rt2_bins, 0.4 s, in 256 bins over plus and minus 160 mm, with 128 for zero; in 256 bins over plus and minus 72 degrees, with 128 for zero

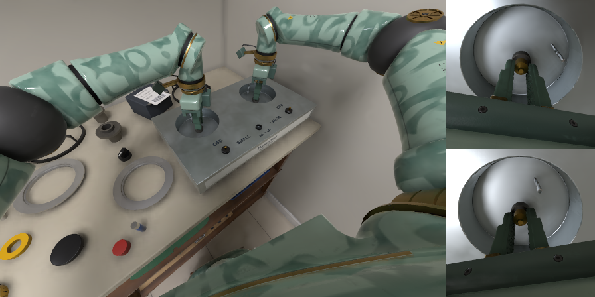R 608 -349 63, -1 1 -100, 76 -65 -1, 18. L 537 -91 68, -1 1 -100, 90 -45 -1, 18. Base. Camera 177 -28 405, 55 -23 -80, -38 -93 0

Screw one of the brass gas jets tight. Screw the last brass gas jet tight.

0 128 128 128 127 128 67 235 128 128 128 128 129 46 237 128 128 128
